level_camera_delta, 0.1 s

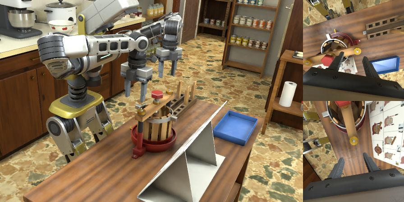R -30 478 1022, -1 100 -1, 86 0 -51, 58. L 102 470 1261, 0 100 0, 84 0 54, 58. Base. Camera 764, 3 44 90, 100 -7 0

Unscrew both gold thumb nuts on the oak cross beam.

R524539522501496499500 L519546503500529500500 B500500500
